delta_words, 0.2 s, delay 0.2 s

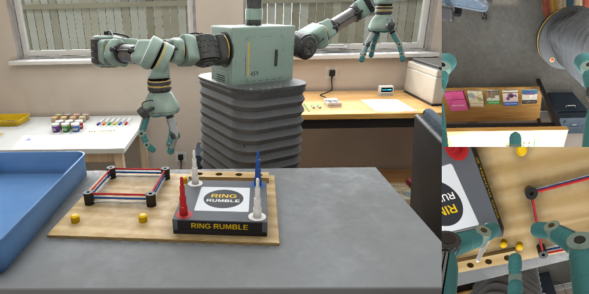R -159 354 989, 0 100 0, -64 0 77, 43, tips 0 -30 146, 26 15 147, -26 15 147. L 576 200 1487, -1 100 0, -89 -1 -47, 142, tips 0 82 147, 71 -41 147, -71 -41 147. Base. Camera 528, -1 34 94, 100 2 0

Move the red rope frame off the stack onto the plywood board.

R left 14 down 1 near 6 ccw 19t500500500i500500500m500500500 L right 0 tipaway 0 B500500500
